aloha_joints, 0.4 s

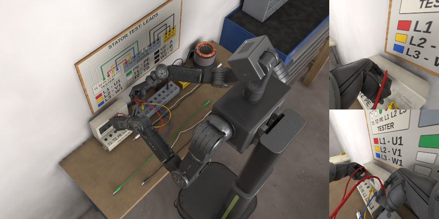R joints 42 -1 -45 65 64 -50 14, 542 160 1016, -35 62 -70, 86 51 2, 1, tips 19 30 90, 15 49 92, 5 38 53, -8 36 47, -19 35 42. L joints 0 12 0 110 -8 -57 84, 552 280 993, 62 -35 -70, -49 -87 -1, 2, tips 15 -29 90, 15 -48 92, 6 -38 52, -9 -36 47, -18 -35 42. Torso joints 877. Base. Camera -180 704 2383, 37 -38 -85, -72 -70 1
[0.004, 0.215, -0.001, 1.917, -0.147, -0.993, 1.460, 0.02, 0.015, -0.029, 0.090, 0.015, -0.048, 0.092, 0.006, -0.038, 0.052, -0.009, -0.036, 0.047, -0.018, -0.035, 0.042, 0.728, -0.012, -0.783, 1.132, 1.115, -0.879, 0.241, 0.01, 0.019, 0.030, 0.090, 0.015, 0.049, 0.092, 0.005, 0.038, 0.053, -0.008, 0.036, 0.047, -0.019, 0.035, 0.042, 0.877, 0.000, 0.000, 0.000]

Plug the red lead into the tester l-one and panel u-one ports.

[-0.007, 0.229, -0.023, 1.864, -0.168, -0.938, 1.518, 0.00, 0.016, -0.043, 0.082, 0.019, -0.035, 0.083, 0.006, -0.038, 0.052, -0.009, -0.036, 0.047, -0.018, -0.035, 0.042, 0.737, -0.024, -0.809, 1.034, 1.175, -0.830, 0.178, 0.00, 0.020, 0.052, 0.071, 0.020, 0.028, 0.076, 0.005, 0.038, 0.053, -0.008, 0.035, 0.047, -0.018, 0.036, 0.042, 0.878, 0.000, 0.000, 0.000]
